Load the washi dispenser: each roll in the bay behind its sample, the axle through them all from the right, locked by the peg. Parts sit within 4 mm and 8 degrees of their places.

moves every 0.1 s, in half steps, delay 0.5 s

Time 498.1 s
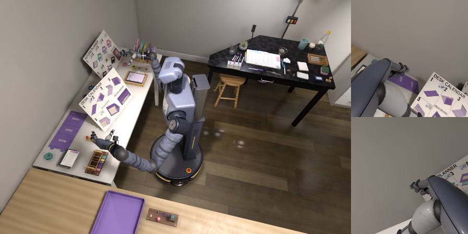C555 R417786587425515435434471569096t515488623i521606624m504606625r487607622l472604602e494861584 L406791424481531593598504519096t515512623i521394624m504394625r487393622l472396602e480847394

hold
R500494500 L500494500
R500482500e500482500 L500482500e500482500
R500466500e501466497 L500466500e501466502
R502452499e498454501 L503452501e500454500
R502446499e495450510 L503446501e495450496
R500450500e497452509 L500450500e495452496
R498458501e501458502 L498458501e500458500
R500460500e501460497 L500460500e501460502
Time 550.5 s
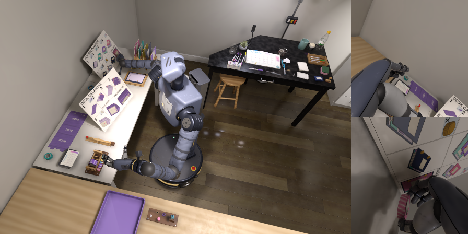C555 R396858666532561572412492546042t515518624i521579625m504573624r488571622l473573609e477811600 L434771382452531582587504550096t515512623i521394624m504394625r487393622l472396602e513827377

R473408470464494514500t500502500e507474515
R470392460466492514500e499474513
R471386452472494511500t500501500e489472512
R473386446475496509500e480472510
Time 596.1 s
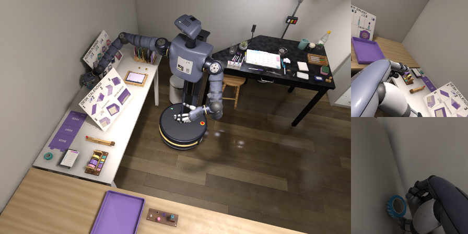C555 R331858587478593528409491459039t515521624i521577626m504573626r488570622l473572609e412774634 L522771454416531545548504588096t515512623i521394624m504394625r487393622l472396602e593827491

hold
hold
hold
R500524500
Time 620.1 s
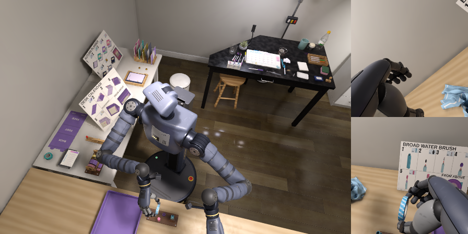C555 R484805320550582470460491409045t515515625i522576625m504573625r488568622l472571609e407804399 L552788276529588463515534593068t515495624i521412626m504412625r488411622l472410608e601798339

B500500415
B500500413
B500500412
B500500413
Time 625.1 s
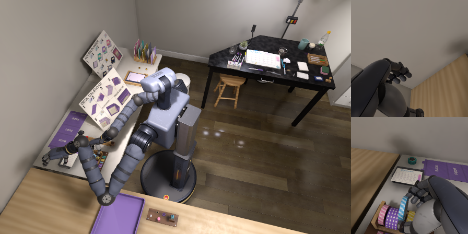C555 R379847414479582447405495530045t515515625i522576625m504573625r488568622l472571609e449811504 L353788373467588466594534498068t515495624i521412626m504412625r488411622l472410608e426799332

Rm500515502r500514501l504506500
Rm500517502r501517502l503515498
Rm500517501r500517500l500515497
Rm501517499r499517499l496514497
Rm501518498r498517498l495513496
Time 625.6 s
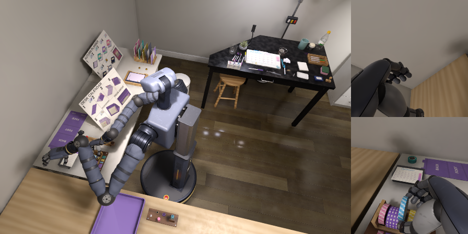C555 R379848414479582447405495530045t515515625i522576625m504573625r488569622l472571609e449812504 L353788373467588467594534498068t515495624i521412626m504412625r488411622l472410608e426799332

Rm500517497r498517496l495513495
Rm500517495r498517495l496513494
Rm500517494r498516494l496512493
Rm500517493r498516493l496512492
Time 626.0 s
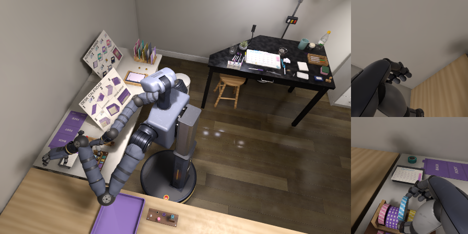C555 R379848414479582447405495530056t515514625i522576625m504595627r488590623l474589607e449812504 L353788373467588467594534498068t515495624i521412626m504412625r488411622l472410608e426799332

Rm500516492r499515491l497510492
hold
R500502500
R498512501497500499500
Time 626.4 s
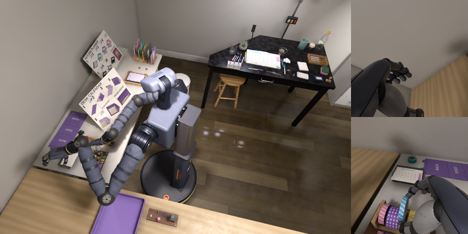C555 R379848414479582447405495530069t514514625i522576625m505621622r485616617l467607599e449812504 L353788373467588467594534498068t515495624i521412626m504412625r488411622l472410608e426799332

R499522503496498498500
R499530503
R500530500
R502528499
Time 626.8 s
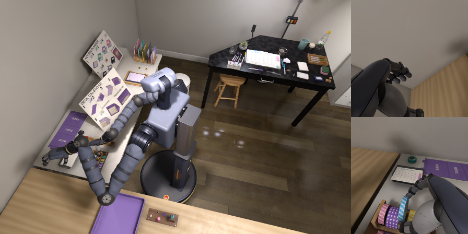C555 R378848414479582447405495530077t514515625i522576625m505636614r484630609l464617592e449812504 L353788373467588467594534498068t515495624i521412626m504412625r488411622l472410608e426799332

R502522499
R500516500
R500510500
hold
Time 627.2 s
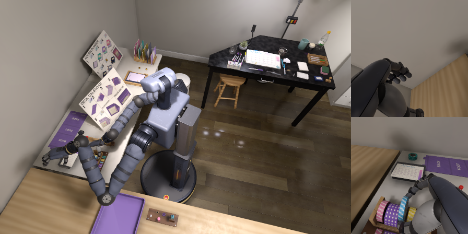C555 R378853414480582446405496530077t514514625i522576625m505637614r484631609l464617592e450814504 L353788373467588467594534498068t515495624i521412626m504412625r488411622l472410608e426799332

R501502502
hold
hold
R500504500
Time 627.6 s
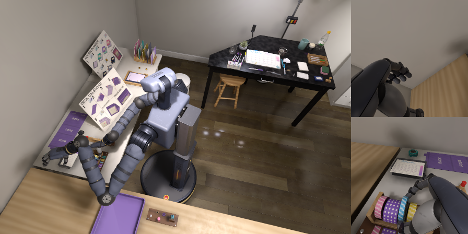C555 R378857414480582446405496530077t514514625i522576625m505637614r484631609l464617592e451816503 L353788373467588467594534498068t515495624i521412626m504412625r488411622l472410608e426799332

R500510500e499496498
R500512500
R500512500
R501510502
R501508502
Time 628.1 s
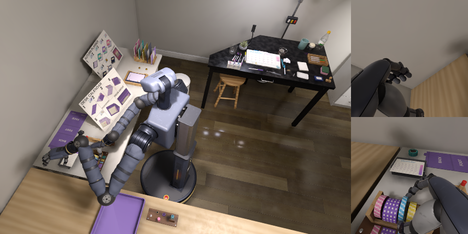C555 R378858414480581446405496530077t514514625i522576625m505637614r484631609l464617592e452816503 L353788373467588467594534498068t515495624i521412626m504412625r488411622l472410608e426799332

hold
hold
hold
Rt502498499i500515499m500509494r499509493l498506493
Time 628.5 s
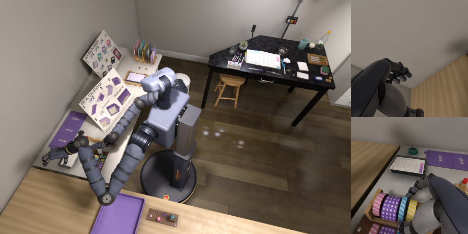C555 R378860414480582446405496530077t514514625i522576625m505637614r484631609l464617592e452816503 L353788373467588467594534498068t515495624i521412626m504412625r488411622l472410608e426799332

Ri500517499
Ri500517499m500507495r499507494
Ri500504500m500505496r499505496
Ri500497501m500505497
Ri500494501m500504497r500503498
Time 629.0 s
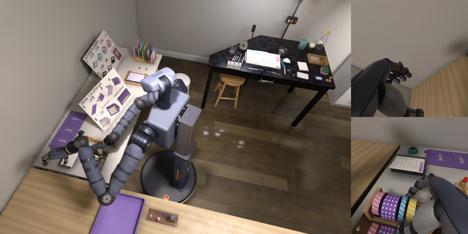C555 R378861414480582446405496530077t515515625i522577625m505637614r484631608l464618591e452817503 L353788373467588467594534498068t515495624i521412626m504412625r488411622l472410608e426799332

Rm500504496r500502498
Rm500503497
hold
hold
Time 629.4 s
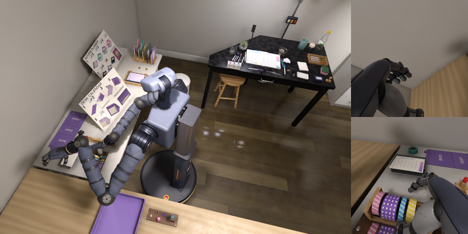C555 R378861414480582446405496530093t516512624i522594625m505647607r483641601l462623585e452817503 L353788373467588467594534498068t515495624i521412626m504412625r488411622l472410608e426799332

R498474515503504501500t499490501m499453524r505454524l508483517 L482518516494502499500
R498448537503508501500m499441524r505450524l510472522 L465536530489506498500
R510436567501508502500t499492500e497482566 L459542533487506499500
R526438593502510503500t499499500r501483502e506482591 L462540534488506500500
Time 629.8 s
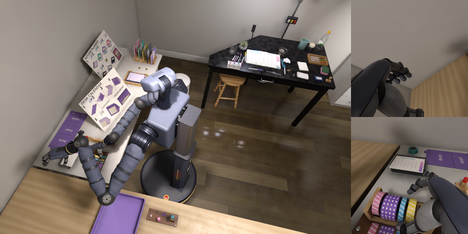C555 R378861414480582446405496530094t516512624i522589626m505653602r482645598l462623585e452817503 L353788373467588467594534498068t515495624i521412626m504412625r488411622l472410608e426799332

R540442607504510502500t499502500m500490500r500494501l501495502e520486601 L464536533490506499500
R550452611503508501500t500502501i499495500m500499500r500495500l501494503e532488605 L462538534490506499500
R552460614503508501500t500496499i499500500m500498500e542486606 L447556543485508498500
R553464616503508501500t500499499m500497500l500497501e550484604 L432574558479512497500
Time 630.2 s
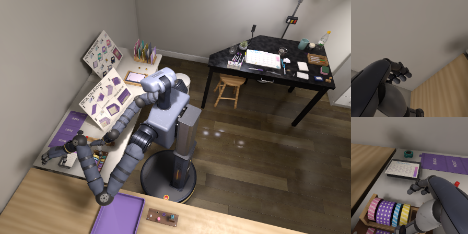C555 R378854419478582447406496533077t516504625i522589626m504604626r487601621l470603603e451815506 L348793377467587463594533494068t515495624i521412626m504412625r488411622l472410608e424796332

R551464617501510502500t500499499e556480599 L425582565477512498500
R548464619502512503500t500502500e564476597 L423584566477512498500
R543464620504514502500t501512500i500493500m500497499e567474586 L426584562477512498500
R537464617506518501500t500502500i501500500m500499500e566472577 L427584561477514498500
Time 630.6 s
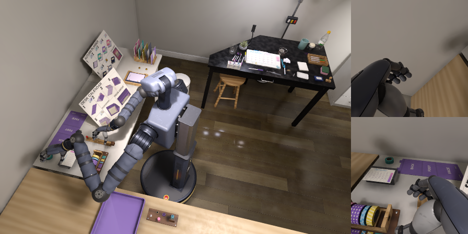C555 R387842442473583451408493539069t515505626i521586626m504592626r487590622l472592608e455812527 L340801384466584457594531487068t515495624i521412626m504412625r488411622l472410608e419795335

R526468607507524503500t500508500i500496500m500497500e557476559 L427586561477514498500
R519474592508526505500t500495500i500504500m500501500l501498501e545482540 L426588559477512498500
R515486569508526505500e527494520 L428592558477512498500
R512492545506524506500l500499500e512502507 L433590555478512500500
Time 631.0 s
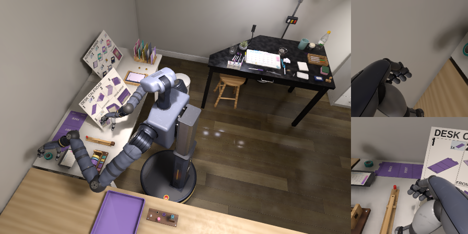C555 R398834470466583455413490548066t515507625i521587626m504588625r487589621l472591608e471807552 L322821398465576445593524473068t515495624i521412626m504412625r488411622l472410608e408809355

R507498522504516502500l500501500 L442584547480512499500
L453576537485510498500
L467564526489508498500
L482550516493506500500
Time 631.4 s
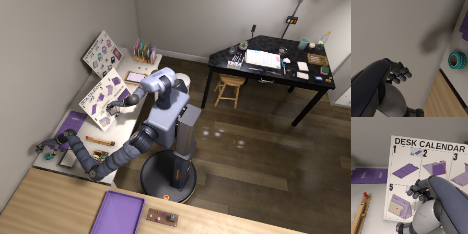C555 R403828489457584465422485560063t515509625i521586626m504587625r487589621l473590609e479803561 L308836409462567437591517463068t515495624i521412626m504412625r488411622l472410608e403813369

L493528504
hold
L501502497500500500500
hold
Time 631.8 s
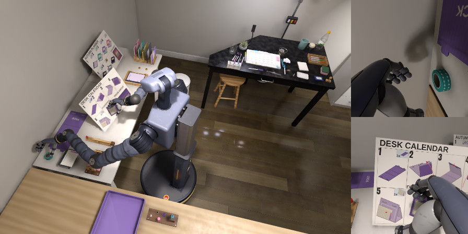C555 R404828493453584471428483567068t515505625i521588626m504588625r487589621l473591609e481804561 L296853419458559431588510454068t515495624i521412626m504412625r488411622l472410608e399815388

hold
L501524502
L500546500
L499550503
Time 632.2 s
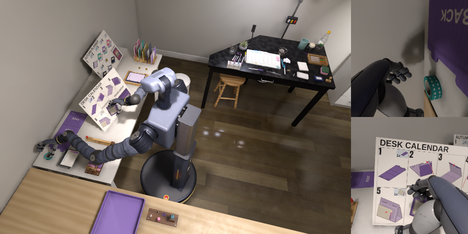C555 R404828493453584471428483567068t515505625i521588626m504588625r487589621l473590609e481804561 L294858420456557430588509452068t515495624i521412626m504412625r488411622l472410608e399815394

L499538503
L501522502
hold
hold
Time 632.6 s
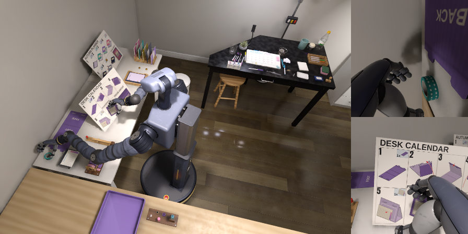C555 R404828493453584471428483567068t515505625i521588626m504588625r487589621l473590609e481804561 L294861420457557430588509453068t515495624i521412626m504412625r488411622l472410608e399816395

hold
L499500498t500490500i500507500m500508500r500508500l500507501
Lt500488500i500510500m500512500r500512500
Lt500495500i500510500m500506500l500506500
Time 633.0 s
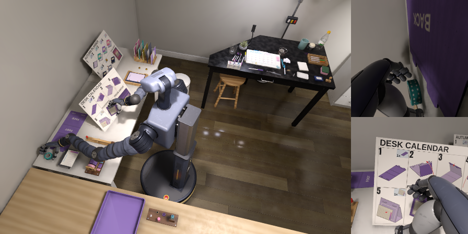C555 R404828493453584471428483567068t515505625i521588626m504588625r487589621l473590609e481804561 L294868421457557430588509453068t515495624i521412626m504412625r488411622l472410608e400817400

Lt500496500i500504500m500505500l500504500
Li500502500m500501500l500504500
Lt501486498i500507499m500505499
Lt502475495i500513497m500507498r500505500l500506500
Lt502475494i500514497m500507498
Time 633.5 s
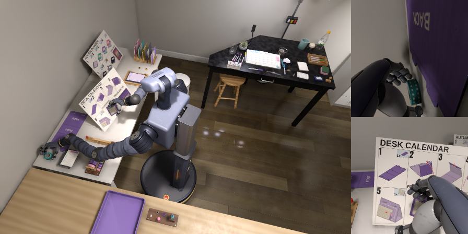C555 R404828493453584471428483567068t515505625i521588626m504588625r487589621l473590609e481804561 L294868420457557430588509453051t515486624i521420626m504421625r488420622l472416609e400817400

L500490500t501481496i499513498m500507499r500506500l500505500
L500472500t501487498i499511499m500505500l500504500
L500458500t501492499i499509499m501501500
L500452500t501495500i499507499m501500500l500501500
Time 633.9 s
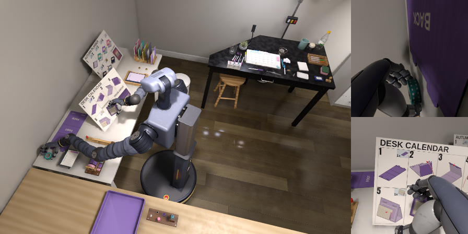C555 R404828493453584471428483567068t515505625i521588626m504588625r487589621l473590609e481804561 L294868420457557430588509453046t515483624i521423626m504423625r488423622l472420609e400817400

L502462499t501497500i499506499m501499500
Lt501498500i499505500
L500496500t501498500i499504500m500498501
Lt500499500
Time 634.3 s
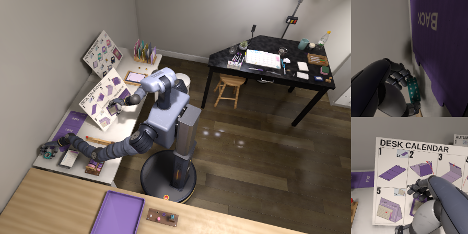C555 R404828493453584471428483567068t515505625i521588626m504588625r487589621l473590609e481804561 L294864420456557430588509453042t515480624i522422626m503427625r488429622l472427609e399816397

hold
L509490499508498497500t500499500i500503500
L527470497520496494500
L555458493536494489500e515506424
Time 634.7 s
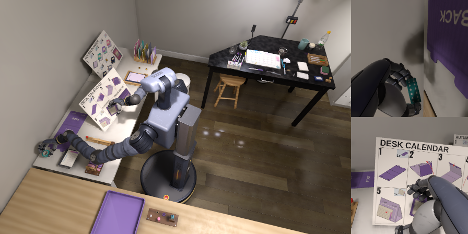C555 R404828493453584471428483567068t515505625i521588626m504588625r487589621l473590609e481804561 L294858420456557430588509452043t515482624i521422626m504427625r488430622l472428609e399816395

L588454493548494486500t500499500e527512402
R502498499501500502500 L612460493553492483500e540516396
L625468491555492482500
L628474492555492482500
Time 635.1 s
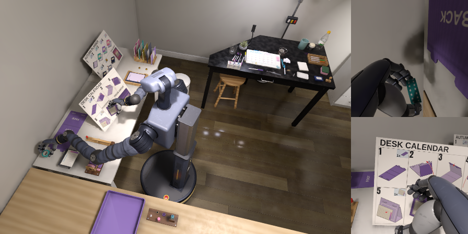C555 R403828493453584471428483567068t515505625i521588626m504588625r487589621l473590609e481804561 L295857421458560432588509454045t515484625i521422626m504425626r488430622l472428609e400816391

L629478491554492480500
L629482491554490480500
L629486491554490480500
L631490492555492482500
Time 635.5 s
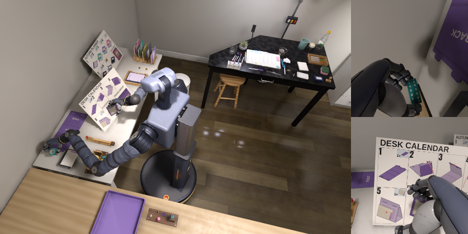C555 R404828493453584471428483567068t515505625i521588626m504588625r487589621l473590609e481804561 L312850420466581452591515461046t515484625i521423626m504425626r488430622l472428609e405818375

L631494492555492482500
L623502492552492481500
L607510493550492482500
L582518495542494485500
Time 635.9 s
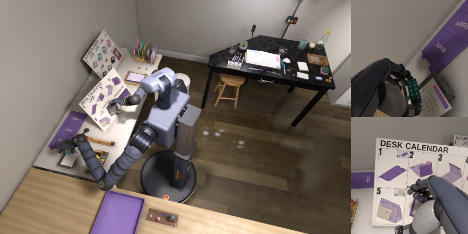C555 R404828493453583471428482567068t515505625i521588626m504588625r487589621l473590609e481804561 L340845420479597486595516472046t515485625i521423626m504425626r488430622l472428609e418821355

L553526494532494487500
L528524496519496493500
L511514498508498497500
hold
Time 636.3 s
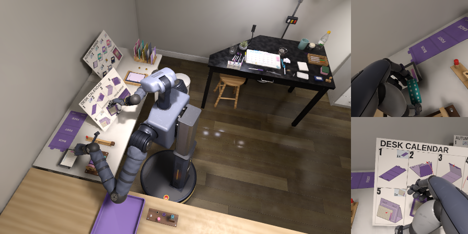C555 R404828493453583471428482567068t515505625i521588626m504588625r487589621l473590609e481804561 L370844419493596528598512484046t515485625i521423626m504425626r488430622l472428609e447822337

hold
Lm500486500r500487500l502494500
Lm500483502r501483502l503487499
Lm500483501r500483501l501485498
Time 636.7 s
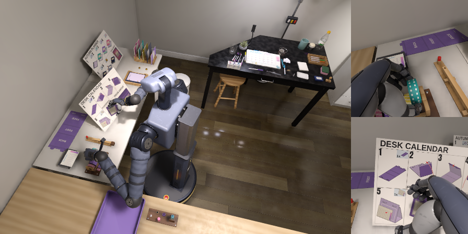C555 R404828493453583471428482567068t515505625i521588626m504588625r487589621l473590609e481804561 L380848419498588547599508490046t515485625i521423626m504425626r488430622l472428609e460823335

Lm500483499r499483499l498486497
Lm501483498r498483498l495487496
Li500501499m501483497r498483497l495487495
Lm500483496r498483495l496487494
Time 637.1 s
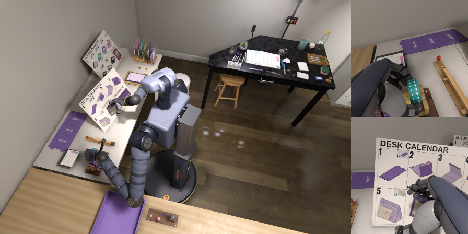C555 R404828493453583472428482567068t515505625i521588626m504588625r487589621l473590609e481804561 L380848419498588547599508490048t515485625i521423626m504421626r488427622l473426609e460823335

Lm500483495r498484494l496487493
Lm500483493r499484493l496488492
Lm500484492r499484492l496488491
hold
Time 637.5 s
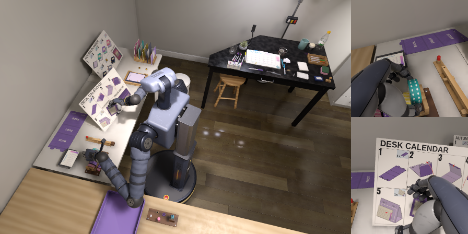C555 R404828493453583472428482567068t515505625i521588626m504588625r487589621l473590609e481804561 L380848419498588547599508490060t515485625i521423626m504397626r487402622l472407606e460823335

hold
L500500500507502500500
L499500498512504500500
L496502498514506500500
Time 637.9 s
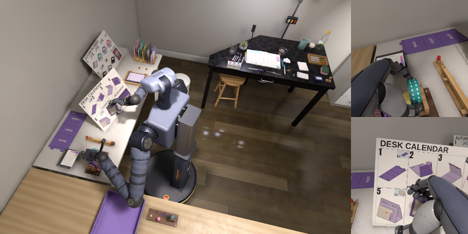C555 R404828493453583472428482567068t515505625i521588626m504588625r487589621l473590609e481804561 L380848419498588547599508490073t515485625i521423625m505372619r484378614l465388596e460823335

L497504499514506500500
L498524501
L501540502503500501500
L502538503
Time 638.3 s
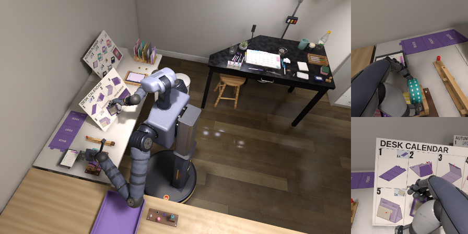C555 R404828493453583471428482567068t515505625i521588626m504588625r487589621l473590609e481804561 L380848419498587549599508489076t515484625i521423625m504364614r484370610l464382591e460823335

L502526503
L499518503
L500512500
hold
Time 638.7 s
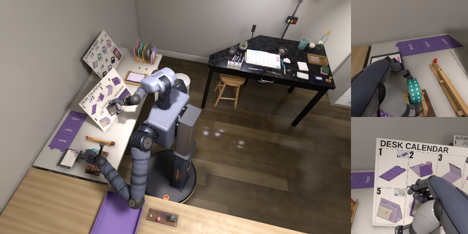C555 R404828493453583472428482567068t515505625i521588626m504588625r487589621l473590609e481804561 L380852420500583556599509487077t515485625i521423625m504364614r484370610l464382591e463822334

hold
L500500500
hold
hold
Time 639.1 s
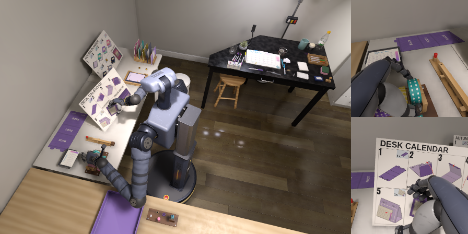C555 R404828493453583472428482567068t515505625i521588626m504588625r487589621l473590609e481804561 L380857420500583556599509487077t515485625i521423625m504364614r484370610l464382591e464824335

hold
hold
L501500502
L501504502
L500506500
L500506500
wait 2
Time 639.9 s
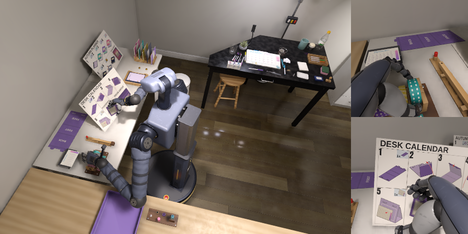C555 R404828493453583472428482567068t515505625i521588626m504588625r487589621l473590609e481804561 L380858420500583556599509487077t515485625i521423625m504364614r484370610l464382591e464824335

L500500500
hold
hold
L500502500
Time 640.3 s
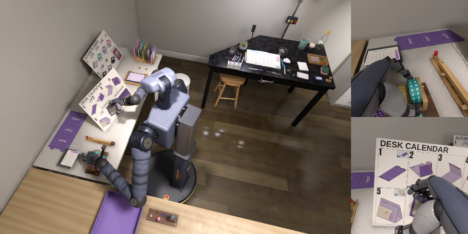C555 R404828493453583472428482567068t515505625i521588626m504588625r487589621l473590609e481804561 L380859420500583556599509487077t515485625i521423625m504364614r484370610l464382591e464824336

L500504500
L500508500
L502510499
L502510499502500499500
L500508500
hold
L500502500
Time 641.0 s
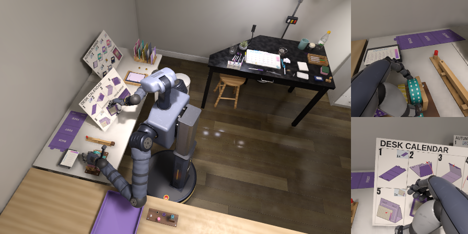C555 R404828493453583472428482567068t515505625i521588626m504588625r487589621l473590609e481804561 L380859420500583556599509487077t515485625i521423625m504364614r484370610l464382591e464825336

hold
hold
Lt501503500i500492500m500493496r499489491l498494493
Lt502504500i500483500
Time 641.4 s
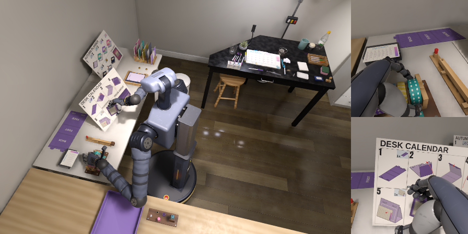C555 R404828493453583472428482567068t515505625i521588626m504588625r487589621l473590609e481804561 L380861420500582557599509487077t515485625i521423625m504364614r484370610l464382591e465825336

Li500483499m500493496r499491492
Li500494499m500494495r499495495l500499499
Li500503500m500494495r499496497
Li500506501m500494496r500498498
Lm500496497
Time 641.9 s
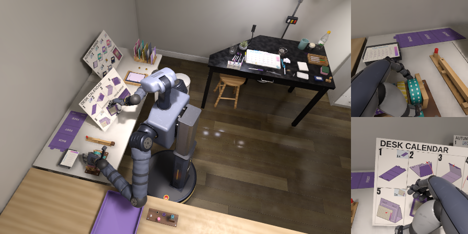C555 R404828493453583472428482567068t515505625i521588626m504588625r487589621l473590609e481804561 L380862420500582557599509487079t515485625i521421625m504362613r484367607l463381590e465825336

Lm500497496
Lm500498497
Lm500498498
hold
